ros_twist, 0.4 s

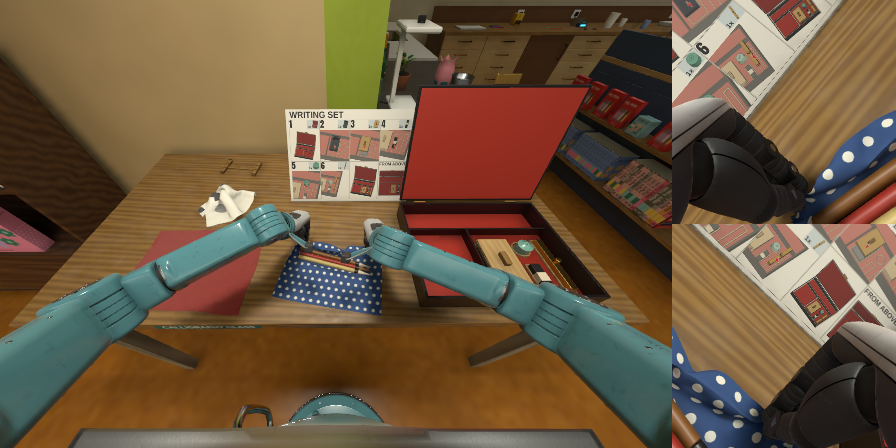R 521 -92 841, 14 0 -99, 99 -3 14, 0, tips 11 40 125, 18 45 124, 4 49 126. L 553 96 833, 7 -2 -100, -97 25 -7, 0, tips 13 -42 125, 21 -50 126, 4 -47 125. Base. Head 0 49. Camera 146 0 1362, 66 0 -75, 0 -100 0

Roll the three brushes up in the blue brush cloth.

right_twist: {linear: {x: 0.000, y: 0.000, z: 0.000}, angular: {x: 0.00, y: 0.00, z: 0.00}}
right_gripper: {position: 0.000}
right_thumb: {thumb_x: 0.000, thumb_y: 0.000, thumb_z: 0.000}
right_index: {index_x: 0.000, index_y: 0.000, index_z: 0.000}
right_middle: {middle_x: 0.000, middle_y: 0.000, middle_z: 0.000}
left_twist: {linear: {x: 0.000, y: 0.002, z: 0.006}, angular: {x: -0.01, y: 0.00, z: 0.05}}
left_gripper: {position: 0.000}
left_thumb: {thumb_x: 0.000, thumb_y: 0.000, thumb_z: 0.000}
left_index: {index_x: 0.000, index_y: 0.000, index_z: 0.000}
left_middle: {middle_x: 0.000, middle_y: 0.000, middle_z: 0.000}
cmd_vel: {linear: {x: 0.000, y: 0.000}, angular: {z: 0.000}}
head: {pan: 0.00, tilt: 0.00}
